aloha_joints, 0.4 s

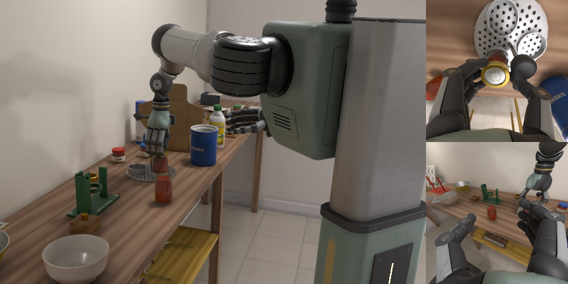R joints 28 58 -52 128 -19 4 144, 454 -7 225, 30 93 -20, 95 -31 0, 78, tips 0 -49 145, 23 47 146, 0 47 146, -23 47 146. L joints 96 3 -130 44 -67 32 -93, 678 145 93, -4 3 -100, 67 -74 -5, 46, tips 0 29 144, 23 -23 146, 0 -34 147, -23 -26 146. Torso joints 689. Base. Camera -691 735 590, 83 -48 -29, -49 -87 4
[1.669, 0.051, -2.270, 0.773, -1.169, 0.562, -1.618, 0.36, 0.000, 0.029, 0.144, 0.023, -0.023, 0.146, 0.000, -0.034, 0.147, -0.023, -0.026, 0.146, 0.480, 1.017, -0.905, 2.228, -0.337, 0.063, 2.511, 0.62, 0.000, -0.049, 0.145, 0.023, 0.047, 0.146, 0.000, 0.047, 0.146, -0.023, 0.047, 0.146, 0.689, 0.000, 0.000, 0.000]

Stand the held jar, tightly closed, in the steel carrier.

[1.665, 0.047, -2.275, 0.767, -1.169, 0.566, -1.620, 0.40, 0.000, 0.033, 0.144, 0.023, -0.027, 0.146, 0.000, -0.037, 0.147, -0.023, -0.029, 0.147, 0.481, 1.017, -0.904, 2.227, -0.338, 0.064, 2.512, 0.63, 0.000, -0.049, 0.145, 0.023, 0.047, 0.146, 0.000, 0.047, 0.146, -0.023, 0.047, 0.146, 0.689, 0.000, 0.000, 0.000]
